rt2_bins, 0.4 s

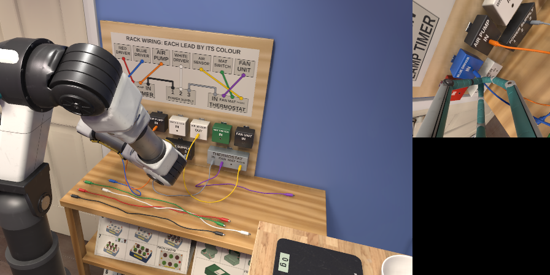R 662 -14 947, 77 -6 -64, -64 5 -77, 0, tips 0 -2 197, 3 3 201, -5 2 200. Base. Camera -521 -507 1629, 86 12 -50, 17 -99 4

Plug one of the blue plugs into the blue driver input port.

0 134 126 130 128 128 128 170 128 128 128 128 128 128 128 128 128 128 128 128
